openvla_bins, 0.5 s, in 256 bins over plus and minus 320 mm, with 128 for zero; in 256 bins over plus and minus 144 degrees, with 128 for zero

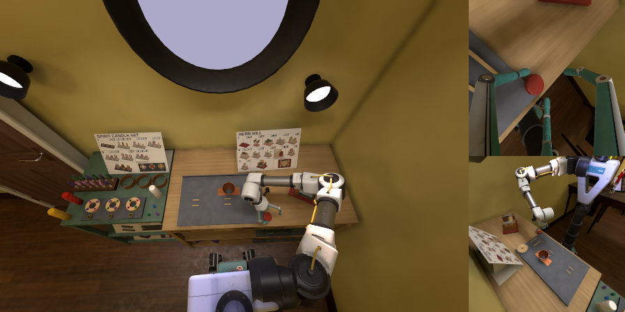R 219 345 1111, 49 57 66, 31 59 -75, 83, tips 0 -48 200, 41 24 199, -42 24 200. Base. Camera 1187, 0 -54 -84

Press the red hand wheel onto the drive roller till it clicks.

128 129 129 128 128 128 122 128 128 128 128 128 128 128 128 128 128 128 128
